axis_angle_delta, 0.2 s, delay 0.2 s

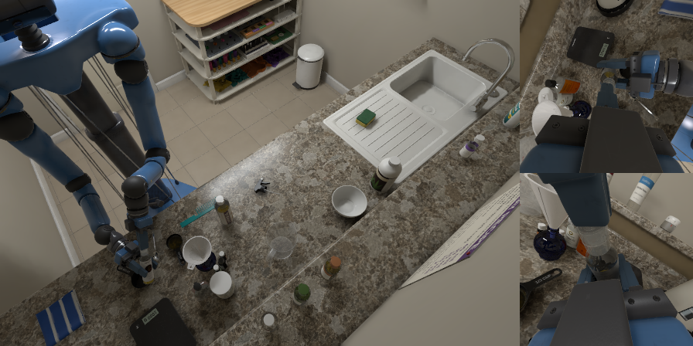R 634 -131 143, 94 33 -12, 33 -73 60, 41. L 581 -96 220, 50 -41 -76, -87 -29 -41, 0. Base. Camera 1103 79 1215, -43 28 -86, 61 79 -4

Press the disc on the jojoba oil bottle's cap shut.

right position: -0.1 0.1 0.2; rotation: -0.12 -0.89 0.45 0.6; gripper: 3.5
left position: -0.2 0.1 0.1; rotation: -0.67 0.37 -0.64 0.3; gripper: 0.1
